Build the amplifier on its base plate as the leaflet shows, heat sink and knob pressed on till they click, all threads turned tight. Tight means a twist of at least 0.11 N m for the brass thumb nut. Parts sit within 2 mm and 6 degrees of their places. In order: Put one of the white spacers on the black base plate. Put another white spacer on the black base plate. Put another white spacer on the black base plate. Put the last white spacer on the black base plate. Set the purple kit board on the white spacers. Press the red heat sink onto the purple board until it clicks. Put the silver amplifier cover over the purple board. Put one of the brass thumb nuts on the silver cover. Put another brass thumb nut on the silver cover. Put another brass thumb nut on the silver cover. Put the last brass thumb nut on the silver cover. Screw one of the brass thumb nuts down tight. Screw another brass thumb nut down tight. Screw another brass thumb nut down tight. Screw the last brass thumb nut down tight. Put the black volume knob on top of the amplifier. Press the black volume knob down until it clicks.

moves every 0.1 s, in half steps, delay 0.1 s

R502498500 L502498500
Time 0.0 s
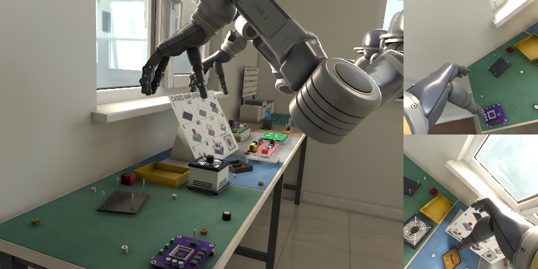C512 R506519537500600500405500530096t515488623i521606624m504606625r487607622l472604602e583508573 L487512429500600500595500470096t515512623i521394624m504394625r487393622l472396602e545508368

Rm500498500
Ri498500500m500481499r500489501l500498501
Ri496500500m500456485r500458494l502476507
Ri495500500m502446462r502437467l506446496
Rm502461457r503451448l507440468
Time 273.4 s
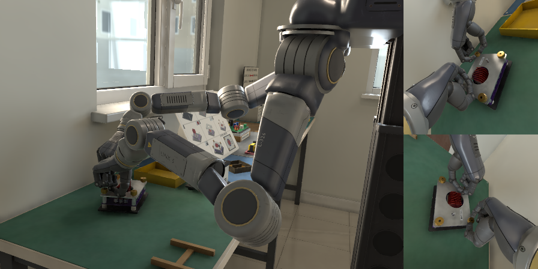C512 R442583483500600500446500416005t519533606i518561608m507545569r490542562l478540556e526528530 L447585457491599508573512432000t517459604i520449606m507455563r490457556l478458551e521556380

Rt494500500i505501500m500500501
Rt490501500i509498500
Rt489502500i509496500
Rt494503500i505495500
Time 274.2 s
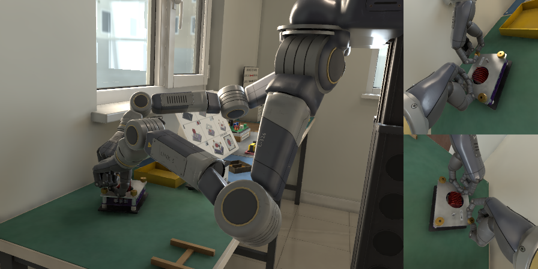C512 R442583483500600500446500416000t509538605i527556607m507545570r490542562l478540556e526528530 L447585457491599508573512432000t517459604i520449606m507455563r490457556l478458551e521556380

Ri494492495
Rt508507496
Rt508508495
Rt508509495i497491495
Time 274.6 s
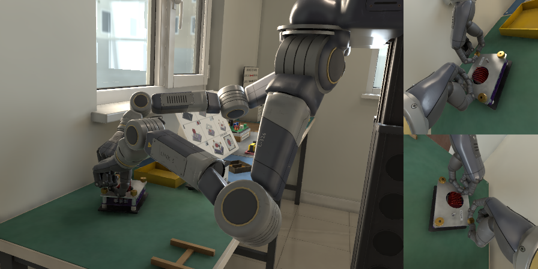C512 R442583483500600500446500416000t512536606i524557608m507545570r490542562l478540556e526528530 L447585457491599508573512432000t517459604i520449606m507455563r490457556l478458551e521556380

hold
Rt507511494
hold
Rt505511494
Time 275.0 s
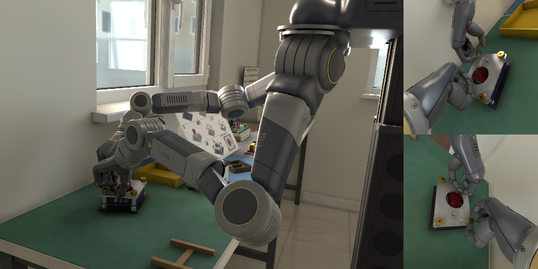C512 R442583483500600500446500416002t516535606i520559608m507545570r490542562l478540556e526528530 L447585457491599508573512432000t517459604i520449606m507455563r490457556l478458551e521556380

Rt502499499i499502499
Rt501498499i498505499
Rt500498499i499504499
Rt496499500i503502500
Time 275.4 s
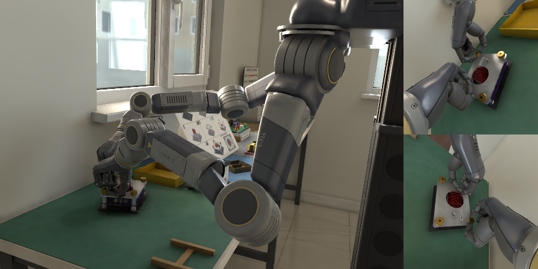C512 R442583483500600500446500416006t519533605i518562608m507545570r490542562l478540556e526528530 L447585457491599508573512432000t517459604i520449606m507455563r490457556l478458551e521556380

Rt492500500i508499500
Rt490502500i510496500
Rt492503500
Rt498505500i501494499
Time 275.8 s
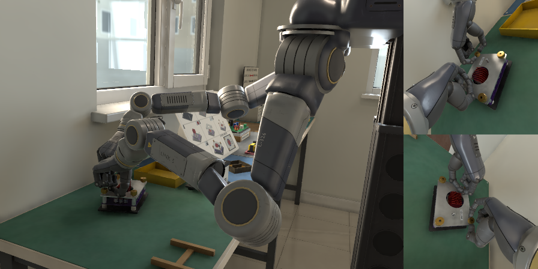C512 R442583483500600500446500416005t509533605i528561608m507545570r490542562l478540556e526528530 L447585457491599508573512432000t517459604i520449606m507455563r490457556l478458551e521556380

Rt504509498i495491497
Rt507511496i493488495
Rt508508498i495491496
Rt508507497
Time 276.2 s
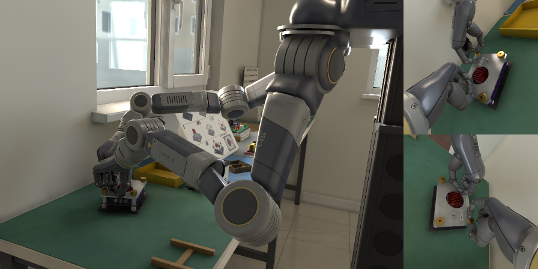C512 R442583483500600500446500416000t509538605i526556607m507545570r490542562l478540556e526528530 L447585457491599508573512432000t517459604i520449606m507455563r490457556l478458551e521556380

hold
Rt508508495i495491494
hold
Rt508509494i496491494
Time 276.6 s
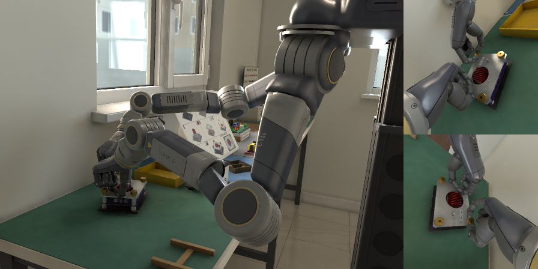C512 R442583483500600500446500416000t512537606i525557608m507545570r490542562l478540556e526528530 L447585457491599508573512432000t517459604i520449606m507455563r490457556l478458551e521556380

Rt508510494
Ri498490494
Rt506511494
Rt502499500i497501500
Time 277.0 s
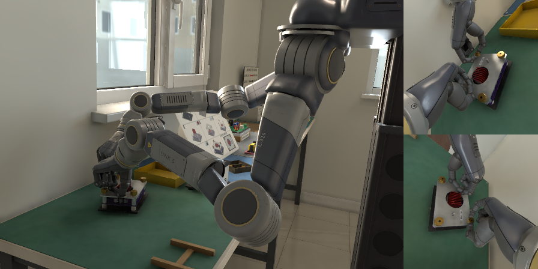C512 R442583483500600500445500416002t517535606i519559608m507545570r490542562l478540556e526528530 L447585457491599508573512432000t517459604i520449606m507455563r490457556l478458551e521556380

Rt501498499i499504499
Rt501498499i500504499
Rt498499499i502502499
Rt493500500i506500500
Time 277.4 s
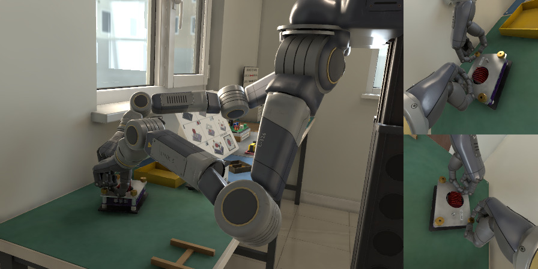C512 R442583483500600500446500416007t519532605i518563607m507545570r490542562l478540556e526528530 L447585457491599508573512432000t517459604i520449606m507455563r490457556l478458551e521556380

Rt490501500i509498500
Rt490502500i508496500
Rt496504500i504495500
Rt502507499i498492498
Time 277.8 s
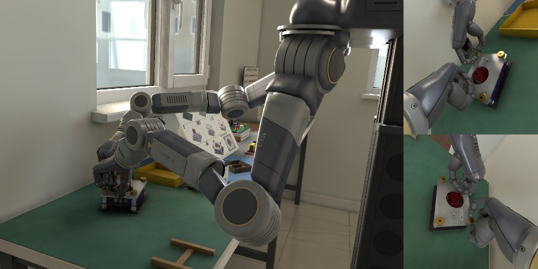C512 R442583483500600500446500416004t508534605i528560607m507545570r490542562l478540556e526528530 L447585457491599508573512432000t517459604i520449606m507455563r490457556l478458551e521556380

Rt507511497i494489496
Rt508508497i494490495
Rt508507497
Ri496492495
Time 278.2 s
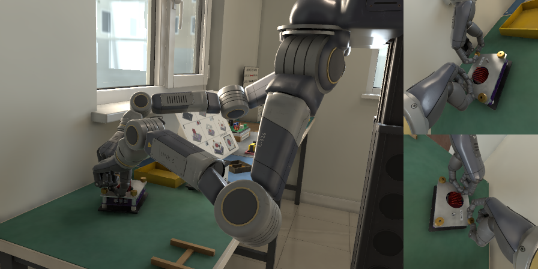C512 R442583483500600500445500416000t510537606i526556607m507545570r490542562l478540556e526528530 L447585457491599508573512432000t517459604i520449606m507455563r490457556l478458551e521556380

Rt508508496
Rt508508495i496491495
Rt508509495
Ri495491494
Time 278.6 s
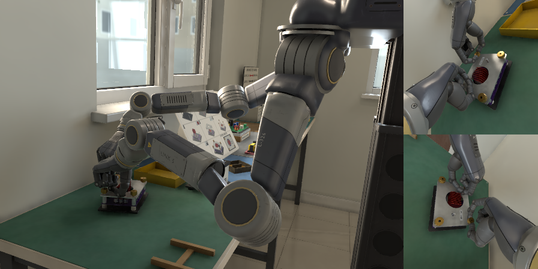C512 R441583483500600500445500416000t513536606i525557608m507545570r490542562l478540556e526528530 L447585457491599508573512432000t517459604i520449606m507455563r490457556l478458551e521556380

Rt507510494
Ri498490494
Rt503500499i500500499
Rt502499499i500502499
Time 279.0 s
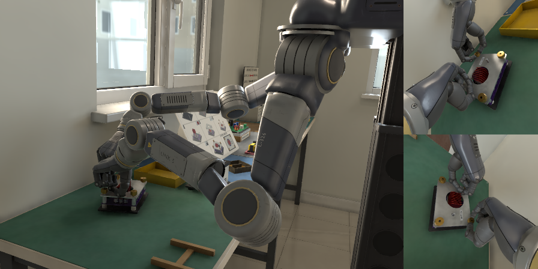C512 R442583483500600500446500416003t518534606i518559608m507545570r490542562l478540556e526528530 L447585457491599508573512432000t517459604i520449606m507455563r490457556l478458551e521556380

Rt501498499i499504499
Rt499498499i500503500
Rt495499500i504501500
Rt491501500i509498500
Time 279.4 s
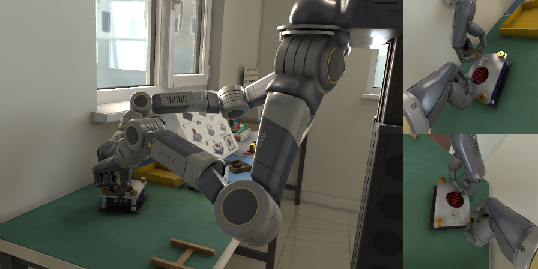C512 R442583483500600500446500416007t518532605i518563607m507545570r490542562l478540556e526528530 L447585457491599508573512432000t517459604i520449606m507455563r490457556l478458551e521556380

Rt490502500i510496500
Rt493503500i506496500
Rt500506499i500493498
Rt505510497i494490496
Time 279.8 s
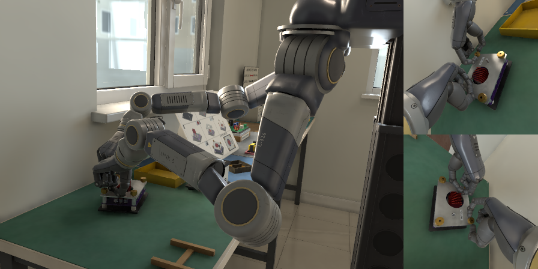C512 R442583483500600500446500416003t508535605i529559607m507545570r491542562l478540556e526528530 L447585457491599508573512432000t517459604i520449606m507455563r490457556l478458551e521556380

Rt507511496i493489495
Rt508508498i495491496
Rt508507497
Ri496492495
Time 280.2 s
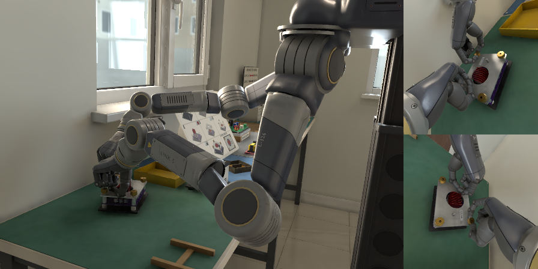C512 R442583483500600500446500416000t510537606i526556608m507545570r490542562l478540556e526528530 L447585457491599508573512432000t517459604i520449606m507455563r490457556l478458551e521556380

Rt508508495i495491494
hold
Rt508509494i497491494
Rt508510494
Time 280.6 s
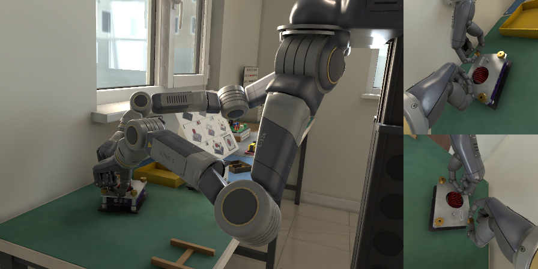C512 R442583483500600500445500416001t513535606i523558608m507545570r490542562l478540556e526528530 L447585457491599508573512432000t517459604i520449606m507455563r490457556l478458551e521556380

hold
Ri500490495
Rt501499500i498501500
Rt501498500i498504500
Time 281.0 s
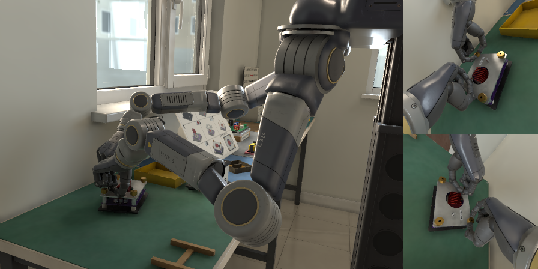C512 R442583483500600500445500416003t518534606i520559608m507545570r491542562l478540556e526528530 L447585457491599508573512432000t517459604i520449606m507455563r490457556l478458551e521556380

Rt501498499i499504499
R500502500t498499499i503502499
Rt493500500i507500500
Rt489501500i509497500
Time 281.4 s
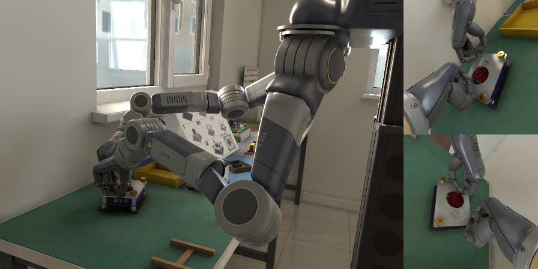C512 R442583483500600500446500416007t517532605i520563607m507545570r490542562l478540556e526528530 L447585457491599508573512432000t517459604i520449606m507455563r490457556l478458551e521556380

Rt491502500i508496500
Rt497504499i503494499
Rt504508498i497491497
Rt507512497i493489496
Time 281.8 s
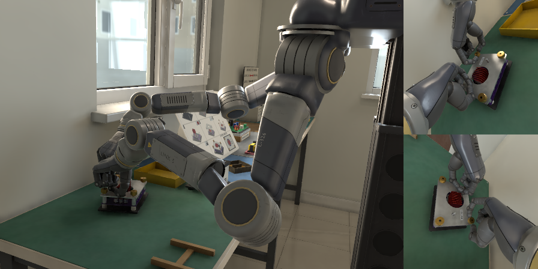C512 R442583483500600500446500416001t508535605i528558607m507545570r490542562l478540556e526528530 L447585457491599508573512432000t517459604i520449606m507455563r490457556l478458551e521556380

Rt508508498i494491496
hold
Rt508508496
hold
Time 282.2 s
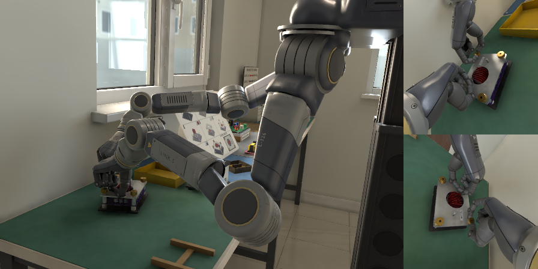C512 R442583483500600500446500416000t511537606i525557608m507545570r490542562l478540556e526528530 L447585457491599508573512432000t517459604i520449606m507455563r490457556l478458551e521556380

Rt507509495i496491494
Rt508509494
hold
Rt507510494i498490494
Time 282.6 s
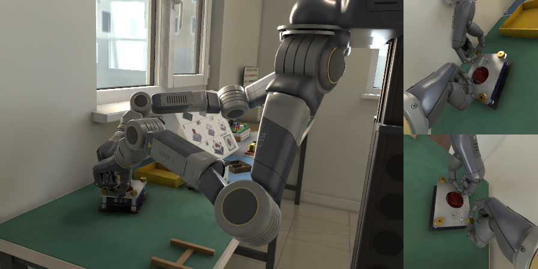C512 R442583483500600500446500416002t515535606i522558608m507545570r490542562l478540556e526528530 L447585457491599508573512432000t517459604i520449606m507455563r490457556l478458551e521556380

hold
Rt502499500i498500500
Ri500503500
Rt501498499i500504499
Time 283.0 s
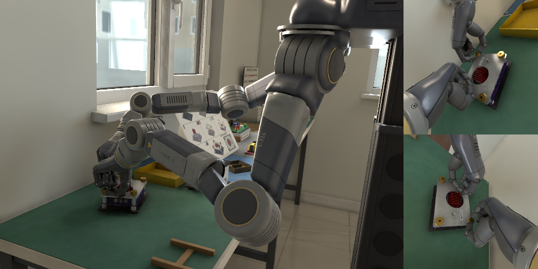C512 R442583483500600500446500416004t518534606i518560608m507545570r491542562l478540556e526528530 L447585457491599508573512432000t517459604i520449606m507455563r490457556l478458551e521556380

Rt499498499i501503499
Rt494499500i505501500
Rt490501500i509498500
Rt490502500i509496500
